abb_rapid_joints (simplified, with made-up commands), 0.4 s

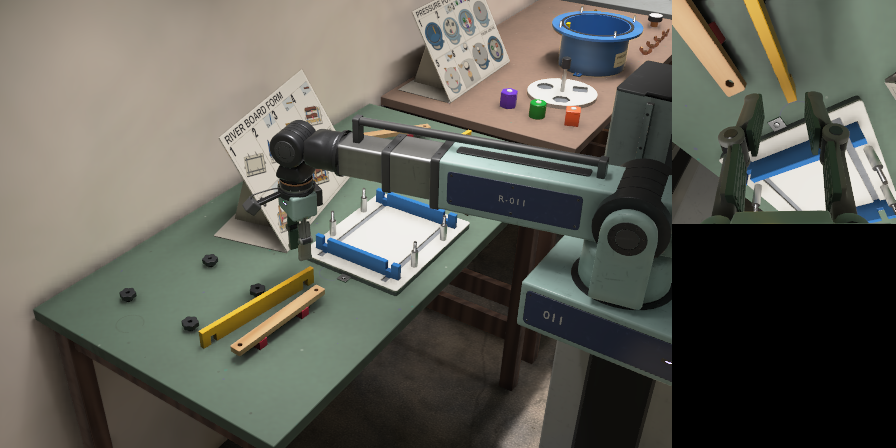R joints 80 88 70 70 0 -89 126, 149 -592 100, -1 0 -100, -45 -89 0, 34. Torso joints 655. Base. Camera 1165 264 994, -67 -51 -54, -59 80 -1
MoveAbsJ [80.3,88.4,70.2,70.2,-0.5,-88.5,126.2], v10, fine, tool0;
g_MoveTo 33.6;
Set_torso [654.7];
Set_base [0.0,0.0,0.0];

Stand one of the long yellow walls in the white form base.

MoveAbsJ [72.0,86.7,88.7,88.7,0.1,-86.8,118.8], v300, fine, tool0;
Set_base [-0.1,0.0,0.0];
